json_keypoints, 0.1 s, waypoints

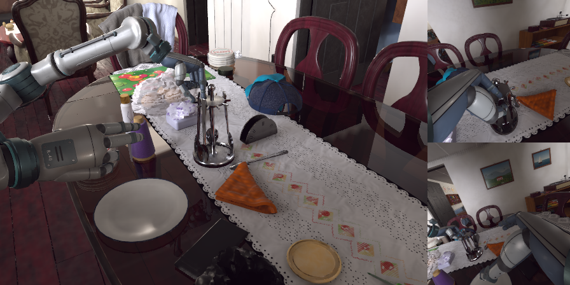R 419 -27 297, 37 79 -49, 93 -32 20, 93, tips 15 -10 122, 24 103 119, 6 105 123, -9 32 79, -18 33 70. L 667 276 203, 8 -50 -87, -99 -12 -2, 3, tips 15 -32 122, 16 -63 122, 6 -36 87, -9 -32 78, -19 -32 70. Camera 436 -561 593, 26 81 -52, 95 -32 -3
{"right": {"points": [374.6, -121.8, 355.6, 367.0, -9.3, 285.9, 471.9, -45.0, 308.4], "thumb": [15.0, -9.9, 122.0], "index": [24.1, 103.2, 119.1], "middle": [6.0, 105.1, 122.9], "ring": [-8.7, 31.7, 78.6], "little": [-18.2, 32.7, 70.4]}, "left": {"points": [657.7, 335.6, 306.9, 655.5, 274.7, 202.9, 678.2, 277.5, 203.3], "thumb": [14.9, -31.8, 122.0], "index": [15.8, -63.1, 122.4], "middle": [6.3, -36.3, 86.7], "ring": [-8.8, -31.8, 77.9], "little": [-18.6, -32.2, 70.3]}}

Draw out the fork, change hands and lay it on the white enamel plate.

{"right": {"points": [374.6, -121.7, 355.6, 366.9, -9.2, 285.8, 471.9, -44.9, 308.4], "thumb": [14.8, -9.7, 122.0], "index": [22.8, 103.4, 119.1], "middle": [5.4, 105.1, 122.9], "ring": [-8.8, 31.4, 78.9], "little": [-17.7, 32.9, 70.6]}, "left": {"points": [659.1, 336.4, 307.6, 657.7, 275.7, 203.7, 677.6, 277.9, 204.0], "thumb": [14.9, -36.8, 122.0], "index": [15.9, -58.1, 121.4], "middle": [6.0, -36.3, 87.0], "ring": [-8.9, -31.6, 77.4], "little": [-17.5, -32.9, 70.6]}}
